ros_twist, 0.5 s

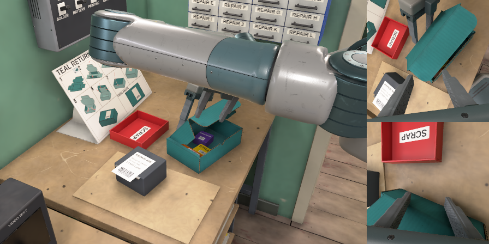R 687 27 47, -5 47 -88, 17 -87 -47, 76. L 515 87 214, 38 1 -92, -56 -80 -24, 65. Base. Camera -111 738 794, 63 -54 -56, -65 -76 2

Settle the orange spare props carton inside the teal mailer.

right_twist: {linear: {x: 0.000, y: 0.002, z: 0.000}, angular: {x: 0.00, y: 0.00, z: 0.00}}
right_gripper: {position: 0.076}
left_twist: {linear: {x: -0.021, y: 0.070, z: -0.114}, angular: {x: -0.63, y: -0.19, z: 0.82}}
left_gripper: {position: 0.057}
cmd_vel: {linear: {x: 0.000, y: 0.000}, angular: {z: 0.000}}
